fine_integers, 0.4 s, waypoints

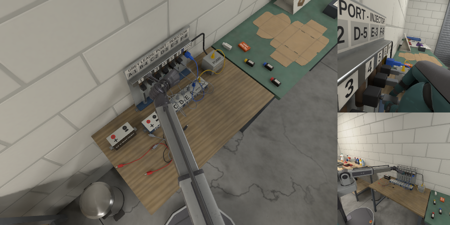R 938 -286 999, 57 -17 -80, 7 -97 25, 0, tips 16 40 121, 16 63 122, 7 33 70, -8 29 64, -17 31 57. Base. Camera 339 40 1949, 38 -20 -90, -50 -87 -2
93752,-28612,99948,27823,2095,8619,0,1601,3971,12053,1590,6273,12232,706,3273,7001,-798,2860,6421,-1694,3114,5653,0,0,0

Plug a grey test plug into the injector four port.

94545,-28150,99803,27830,2052,8489,0,2201,7171,10153,2264,2669,10629,696,3269,7035,-830,2878,6292,-1616,3119,5699,10,-6,0
